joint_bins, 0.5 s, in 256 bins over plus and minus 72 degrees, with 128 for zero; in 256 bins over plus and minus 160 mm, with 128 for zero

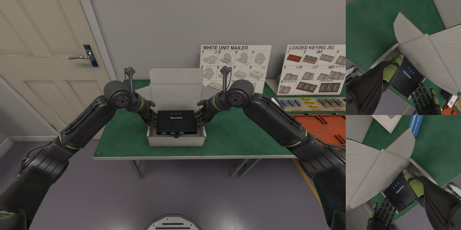R joints 52 39 -47 110 66 -75 138, 504 -53 182, 14 92 -35, 38 -38 -84, 30, tips 56 104 74, 27 143 97, 5 154 102, -18 145 97, -40 122 85. L joints 48 30 -43 110 58 -82 140, 504 20 180, 16 -92 -36, -37 -39 84, 30, tips 55 -104 74, 27 -143 97, 4 -153 102, -18 -144 98, -39 -123 85. Torso joints 446. Base. Head 0 47. Camera 104 0 585, 68 0 -73, 0 -100 0

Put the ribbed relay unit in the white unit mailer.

119 124 121 124 109 133 133 39 128 128 128 128 128 128 128 127 128 128 128 128 128 128 128 120 124 121 122 112 135 128 39 128 128 128 128 128 128 128 128 128 128 128 128 128 128 128 128 128 128 128 128 128
